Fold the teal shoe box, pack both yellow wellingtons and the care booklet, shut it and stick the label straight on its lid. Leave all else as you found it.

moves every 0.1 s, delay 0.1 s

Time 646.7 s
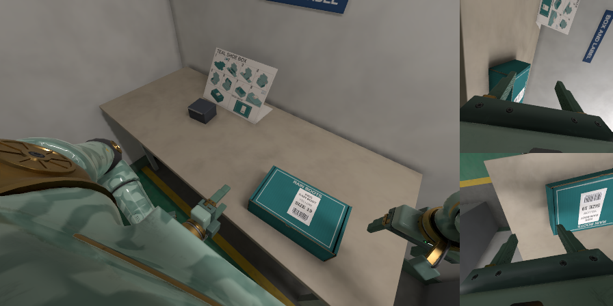C550 R596616283509599514418499557080e621570209 L499628318556521580512402517080e422585321 E535550

hold
hold
hold
hold
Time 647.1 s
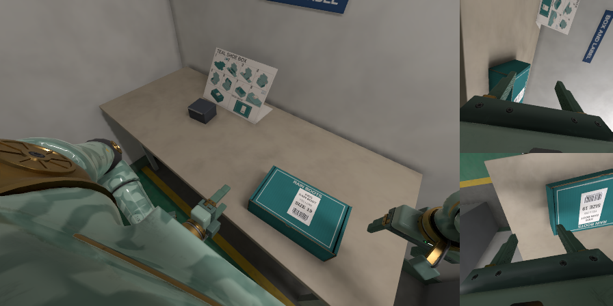C550 R597616283509599514418500557080e621570209 L499628318556521580512402517080e422585321 E535550

hold
hold
hold
hold
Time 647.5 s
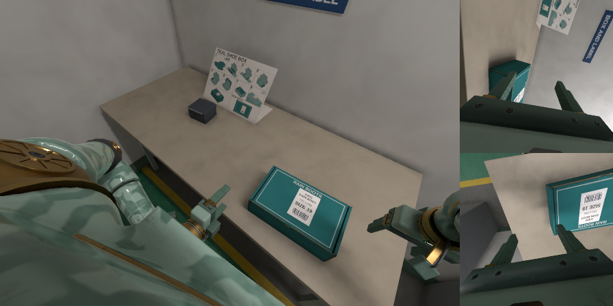C550 R597616283509599514418500557080e621570209 L499628318556521580512402517080e422586321 E535550

done
